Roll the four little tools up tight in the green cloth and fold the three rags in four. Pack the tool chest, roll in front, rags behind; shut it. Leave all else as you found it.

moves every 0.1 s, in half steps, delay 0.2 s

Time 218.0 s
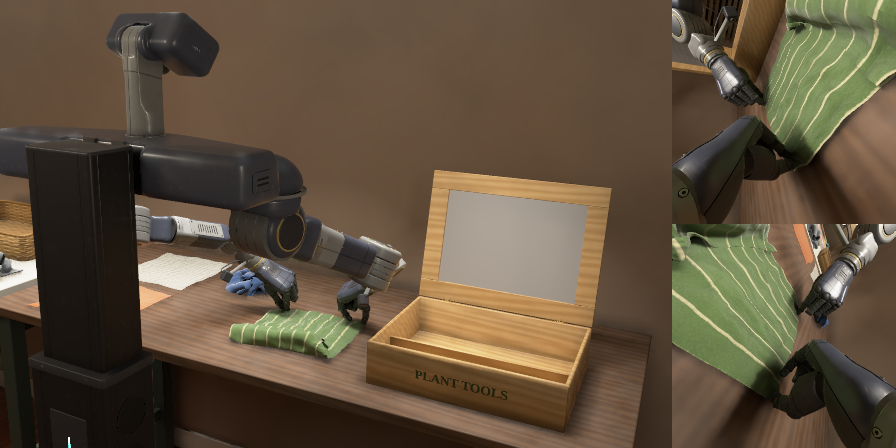C514 R513672682519591538411500545014t515526624i515567625m507543574r490540566l478539559e517602581 L464672700519590539411499545000t515461626i516446626m506457574r490460566l478461559e377604647

Lm500500497r500500497l501499497
L497500497t502479492m500500497r500500497
R497492492 L496492496m500500497r500500497
R495482487t502501500 L496482493m500500497r500500497l500500498
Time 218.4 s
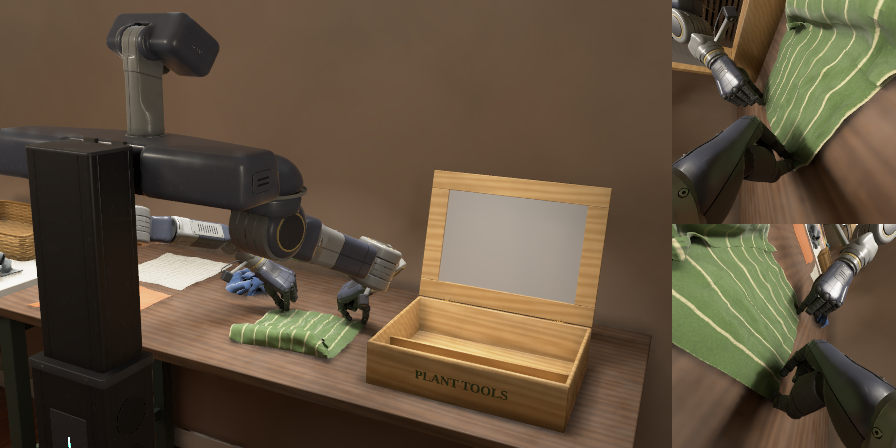C514 R513672682519591538411500545014t515526624i515567625m507543574r490540566l478539559e517602581 L465672700519590539411499545000t515461625i516448626m506456569r490460562l479461555e377604647

R498468482t500499500 L494468489t501484494i503515494m500500497l500500498
R496458477t499499500 L490458485t501489496i502511496m500500497r500499497
R495452473i500499500 L490452482l500499499e472474509
R495450473t499499500e533474473 L490452482m500499498e473470508
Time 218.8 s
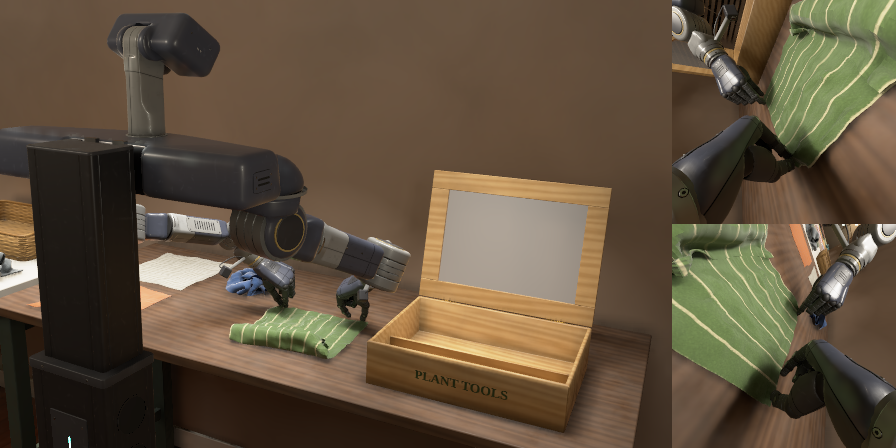C514 R512668680519591538411500545014t516527624i515568625m507543574r490540566l478539559e521601578 L464668699519590538411499545000t516461625i518447626m506456566r490460559l479460553e374602647

R493450472 L488454481r499498499e473474505
R492452471 L488456478l500499500e470476502
R489456468501500499500 L485458475
R488456466 L485458472501500499500
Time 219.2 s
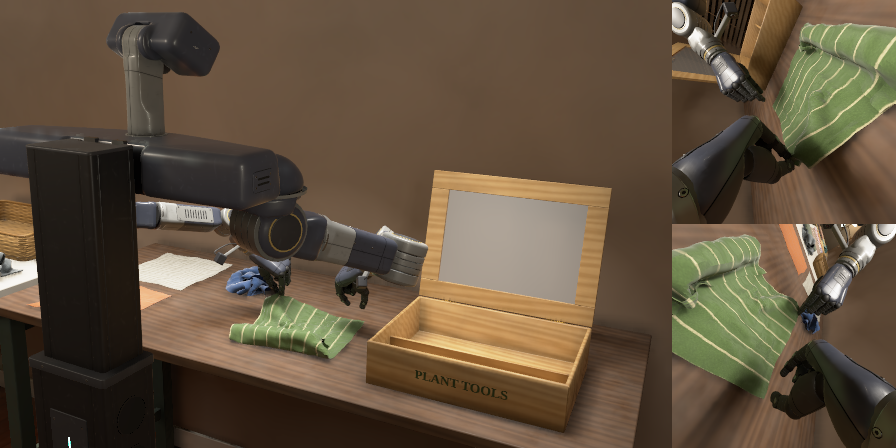C514 R511658674519591538411499545015t516526624i515567625m507543574r490540566l478539559e529596571 L461658695519590539411499545000t515462625i517447626m506455563r490458557l479459552e367597649

R483458465503500500500 L485460469503500497500
R483458465504500498500 L483464465504500498500
R483460465e520474472 L483464465
R483460465501498499500e518470478 L485464464501500499500
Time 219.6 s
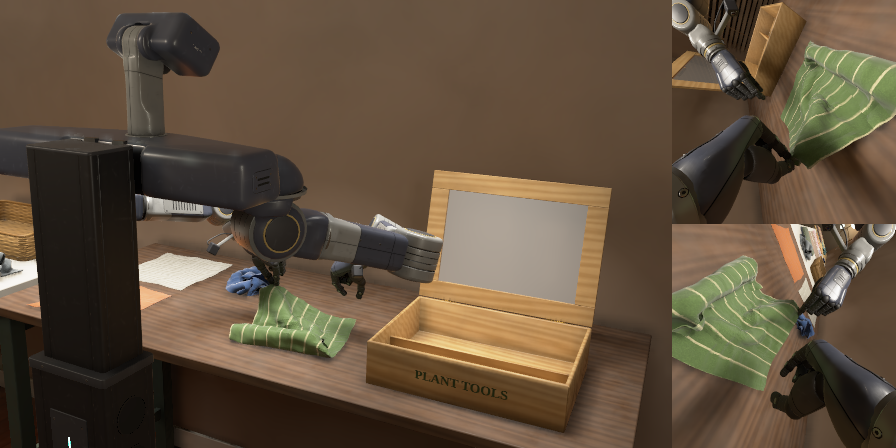C514 R508649667520590539411500545015t515526624i515567625m507543574r490540566l478539559e535592563 L458650689520589540411500545000t515462625i517447626m506455563r490458557l478458552e359592649

R483464468501498499500 L486468468501500499500
R486468471503500500500 L486472474501500499500e480478498
R491476478 L491478480501500499500
R492484485501500499500 L494486483
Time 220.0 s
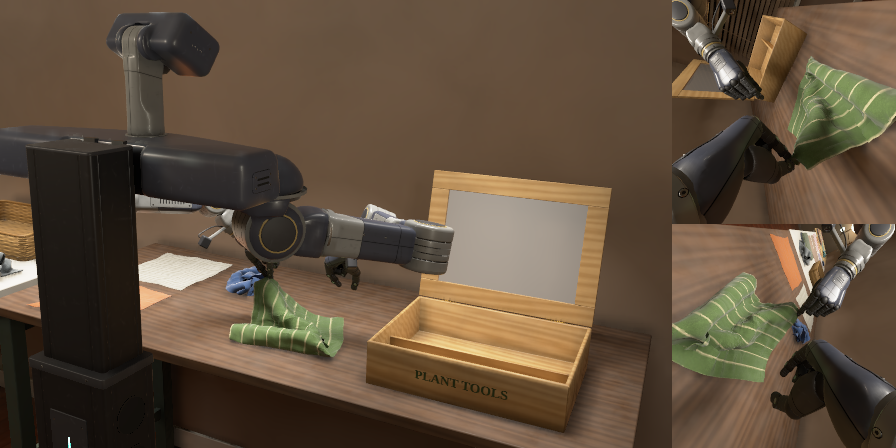C514 R505640660521589541411500545015t515526624i515567625m507543574r490540566l478539559e539586557 L455642682520589542411499545000t515462625i517447626m506455563r490458557l478458552e351588648

L497492492
R497496497
hold
hold
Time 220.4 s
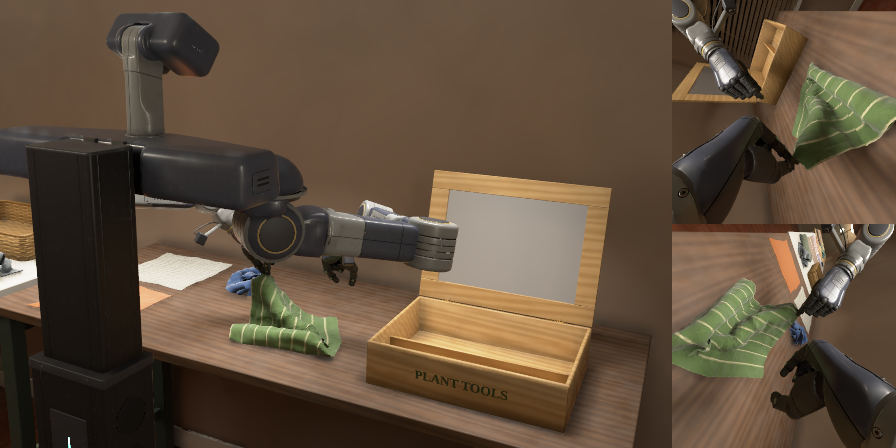C514 R504638658521588542411500545015t515526624i515567625m507543574r490540566l478539559e541583554 L454640680521588542410500544000t515462625i517447626m506455563r490458557l478458552e348585647

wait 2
R500500497
hold
Rt500498500i500502500
R500504503t500497500i500503500 L500504503
R502510507i500503500 L503512508
R503516514499500501500 L508520515
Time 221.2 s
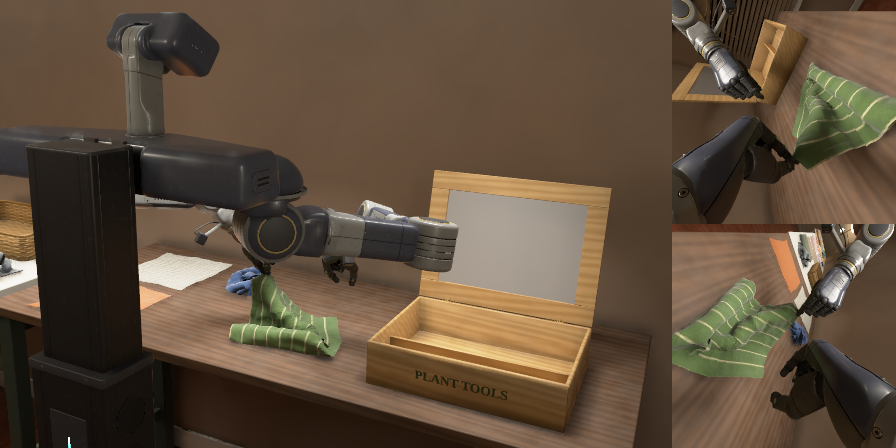C514 R504637658521588542411500545015t515526624i515568625m507543574r490540566l478539559e541583554 L454640680521588542411500545000t515462625i517447626m506455563r490458557l478458552e348585647

R506522520 L509526522499500501500
R508528524499500501500 L512532528
R508532527 L512534531499500501500
R508532527499500501500e482518527 L512536531496500502500
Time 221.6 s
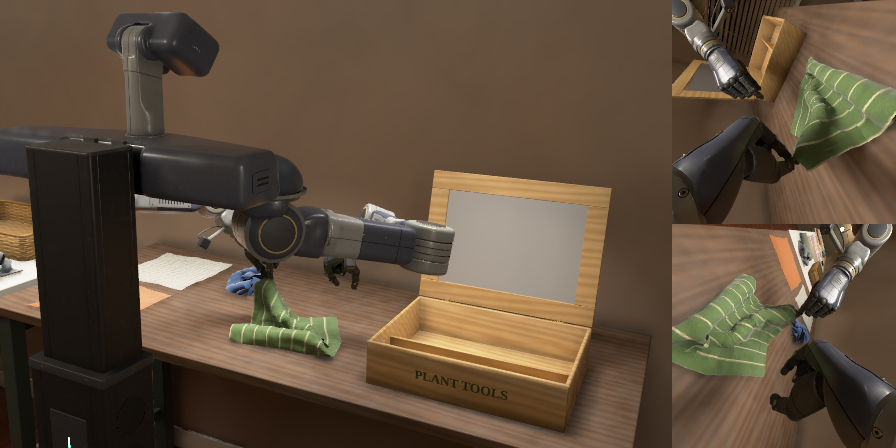C514 R505641661520589541411500545019t515523624i515571626m507543574r490540566l478539559e539586557 L455644683520589541411500545000t515462625i517447626m506455563r490458557l478458552e352588648

R509532525 L512536531
R509532525497500500500 L514536529499500501500
R509532528 L512538528499500501500e543516504
R509532528 L511540527
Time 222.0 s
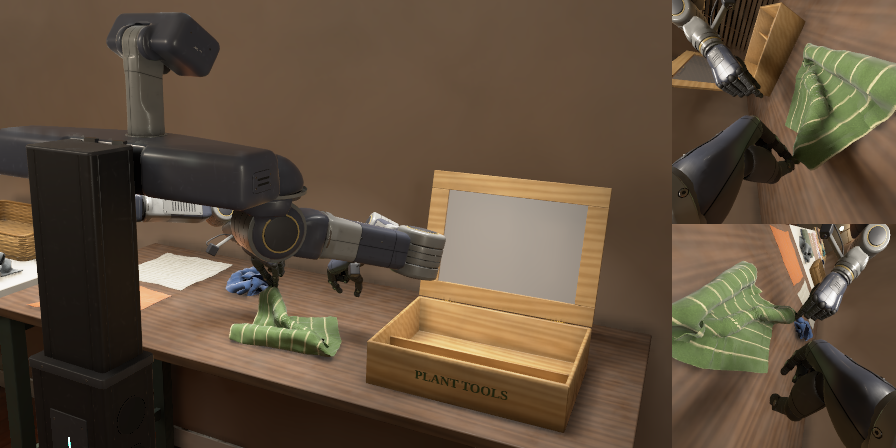C514 R507649667519589540411499545020t515523624i515571626m507543574r490540566l478539559e536591562 L458652691519590539411500545000t515462625i517447626m506455563r490458557l478458552e359594648

R508532527500500500500 L509540525
R508528524499500501500 L508540518
R508524521 L506536514
R505520515 L505528510
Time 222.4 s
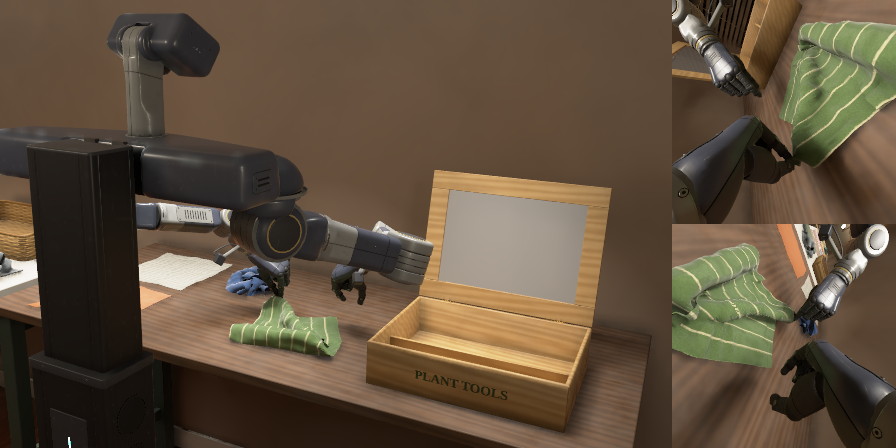C514 R509656674519590539411500545020t515523624i515571626m507543574r490540566l478539559e530595569 L461661697519591538411500545000t515462625i517447626m506455563r490458557l478458552e368598648

R502514510 L504518507
R502506504500500500500 L501510501
hold
hold
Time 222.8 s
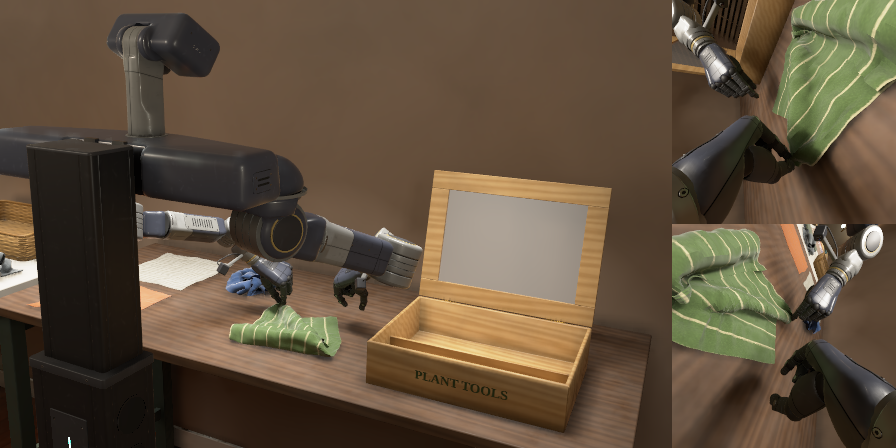C514 R511661678518591538411499545020t515523624i515571626m507543574r490540566l478539559e526598574 L462668700519590538411500545000t515462625i517447626m506455563r490458557l478458552e373602647

hold
L499498499
R497500500
R489502503
R479504505
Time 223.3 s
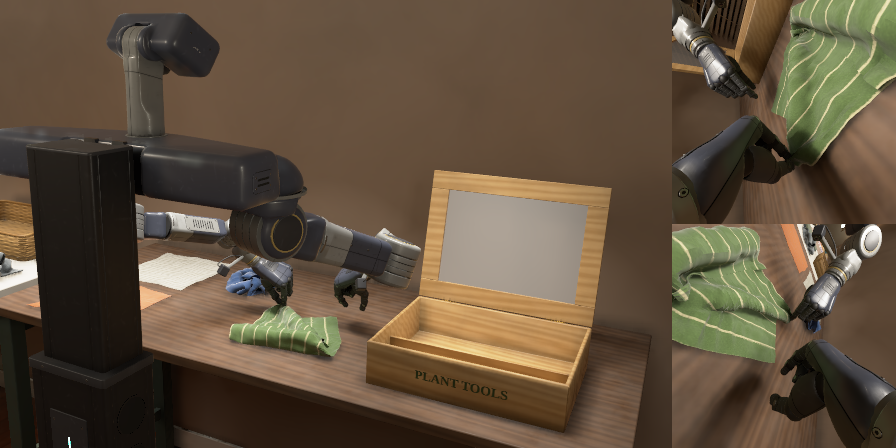C514 R511661678518591538411499545020t515523624i515571626m507543574r490540566l478539559e526598574 L463669700519590538411500545000t515462625i517447626m506455563r490458557l478458552e373602647

R471506508e486496517
R464510510
R458510513
R458512513
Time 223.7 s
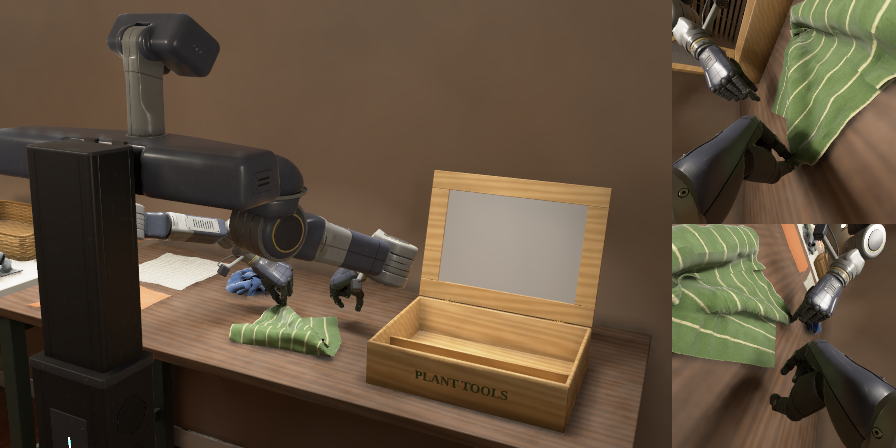C514 R508662679518591538411499545020t515523624i515571626m507543574r490540566l478539559e524598576 L463669700519590538411500545000t515462625i517447626m506455563r490458557l478458552e373602647

R461510513
R466510510
R475508506
R484504502
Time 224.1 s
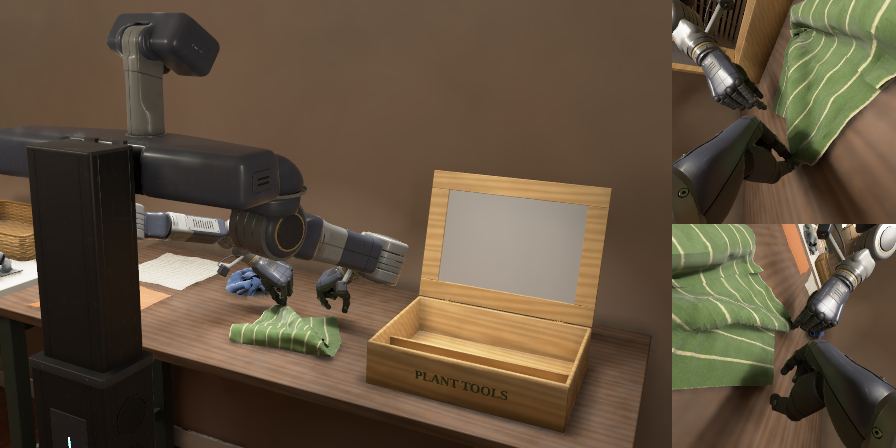C514 R499665683518591538411500545020t515523624i515571626m507543574r490540566l478539559e520599580 L463669700519590538411500545000t515462625i517447626m506455563r490458557l478458552e373602647

R493500499
hold
hold
hold
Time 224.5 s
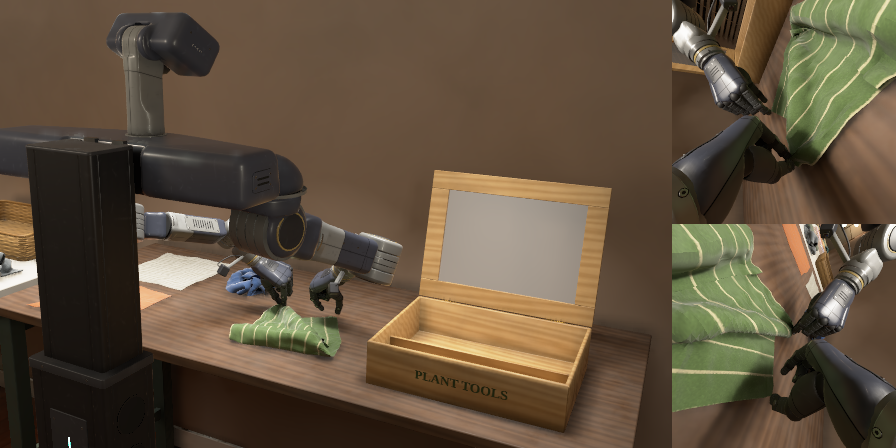C514 R495667685518591538411500545020t515523624i515571626m507543574r490540566l478539559e518600582 L463669700519590538411500545000t515462625i517447626m506455563r490458557l478458552e373602647

hold
R499502499
R499506499
R497512497
R497516497
R497518497
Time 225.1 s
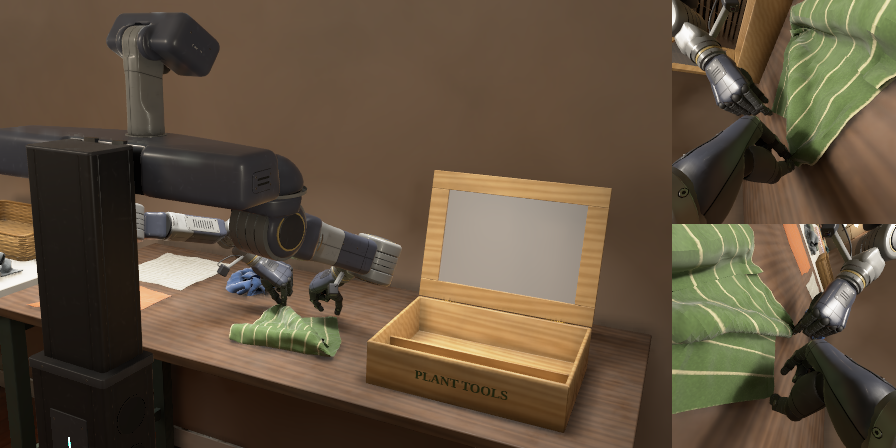C514 R495668685518591538411500545020t515523624i515571626m507543574r490540566l478539559e517600582 L463669700519590538411500545000t515462625i517447626m506455563r490458557l478458552e373602647

R497516497
R497512497
R499508499
hold
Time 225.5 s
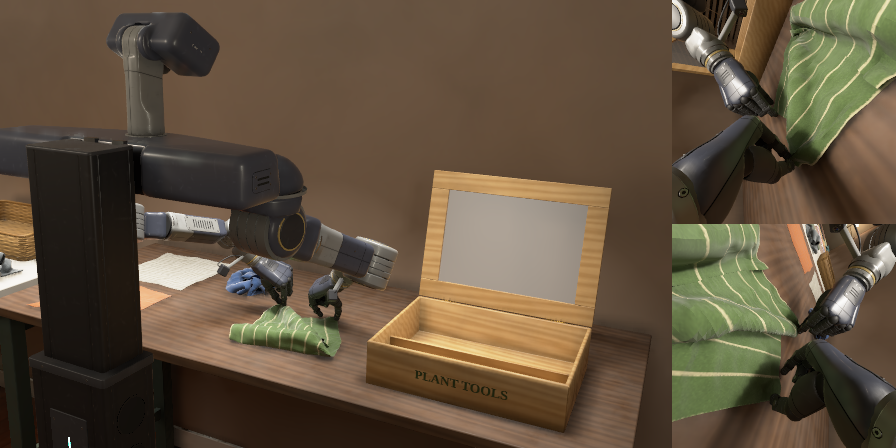C514 R494671685518591538411499545020t515523624i515571626m507543574r490540566l478539559e515603582 L463669700519590538411500545000t515462625i517447626m506455563r490458557l478458552e373602647

hold
hold
R497502497t500505500i500495500
R496502499
R496502499i500495500
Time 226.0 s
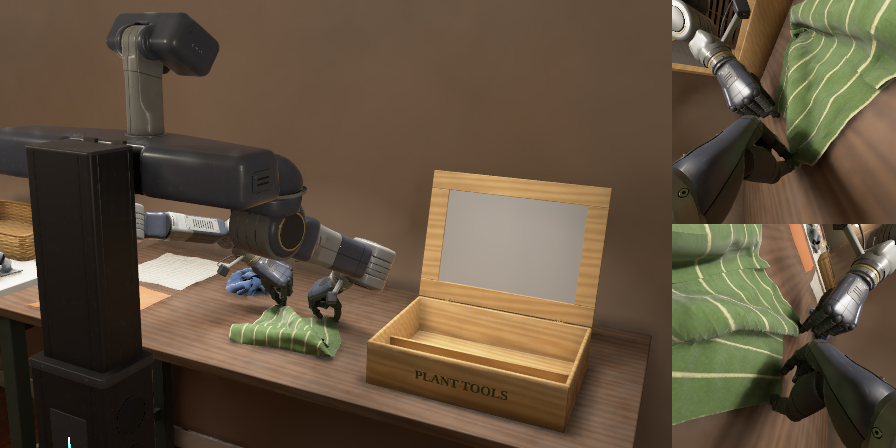C514 R494672685518591538411499545020t515523624i515570625m507543574r490540566l478539559e515603583 L463669700519590538411500545000t515462625i517447626m506455563r490458557l478458552e374602647

R496502499t500504500i500494500
R496502499t500504500i500494500
R496502499i501494500
R496502499t500504500i501493499
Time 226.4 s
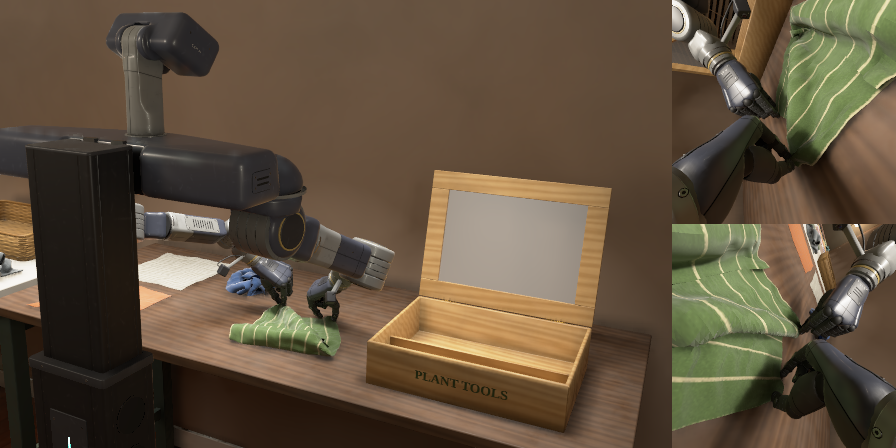C514 R493672685518591538411499545013t515527624i515566626m507543574r490540566l478539559e514603583 L463669700519590538411500545000t515462625i517447626m506455563r490458557l478458552e374602647

R496502499t500504500i501493499
R497502497t500504500i501493500
R497502497t501504500
R497502497t500504500i501494500
